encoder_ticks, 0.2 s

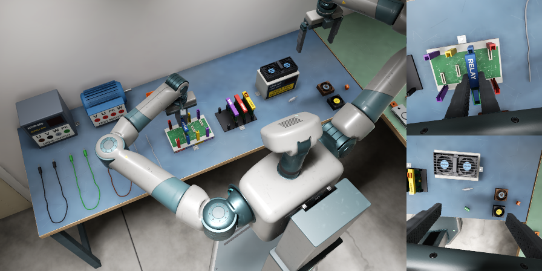R joints -5 120 19 108 -58 92 -141, 442 -495 356, 0 0 -100, -26 -97 0, 128. L joints 89 26 -86 104 89 -93 -113, 577 70 121, 1 -1 -100, 20 98 0, 17. Torso joints 653. Base. Camera -219 449 1478, 44 -26 -86, -56 -83 -3
1994,3410,2260,3271,1386,3095,449,128,3058,2339,1067,3231,3062,991,760,17,653,0,0,2048

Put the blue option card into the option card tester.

1994,3410,2260,3271,1386,3095,449,128,3043,2339,1060,3232,3044,1001,761,0,653,0,0,2048
